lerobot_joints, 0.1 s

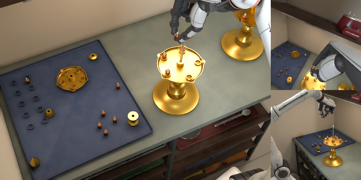R joints 22 -20 85 -4 93 -33, 470 -23 419, 11 29 -95, 99 -15 7, 3, tips 21 48 176, 23 80 178, 9 64 89, -14 61 79, -31 59 72. Torso joints 283. Base. Camera -40 506 1182, 46 -34 -82, -60 -80 -1
{"j1.pos": 21.9, "j2.pos": -20.3, "j3.pos": 84.7, "j4.pos": -4.4, "j5.pos": 92.9, "j6.pos": -32.7, "grip.pos": 2, "thumb_x.pos": 21.3, "thumb_y.pos": 47.9, "thumb_z.pos": 176.3, "index_x.pos": 23.0, "index_y.pos": 79.6, "index_z.pos": 177.8, "middle_x.pos": 9.3, "middle_y.pos": 63.9, "middle_z.pos": 89.4, "ring_x.pos": -14.2, "ring_y.pos": 61.2, "ring_z.pos": 79.2, "little_x.pos": -31.0, "little_y.pos": 59.4, "little_z.pos": 71.8, "t1.pos": 282.8, "forward.pos": 0.0, "left.pos": 0.0, "turn_left.pos": 0.0}

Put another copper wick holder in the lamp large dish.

{"j1.pos": 30.4, "j2.pos": -19.2, "j3.pos": 86.0, "j4.pos": -1.1, "j5.pos": 95.3, "j6.pos": -42.0, "grip.pos": 0, "thumb_x.pos": 22.2, "thumb_y.pos": 60.0, "thumb_z.pos": 173.0, "index_x.pos": 24.5, "index_y.pos": 68.4, "index_z.pos": 174.2, "middle_x.pos": 9.2, "middle_y.pos": 63.4, "middle_z.pos": 89.4, "ring_x.pos": -14.4, "ring_y.pos": 61.6, "ring_z.pos": 78.7, "little_x.pos": -30.3, "little_y.pos": 59.4, "little_z.pos": 71.8, "t1.pos": 282.8, "forward.pos": -0.1, "left.pos": 0.1, "turn_left.pos": 0.0}
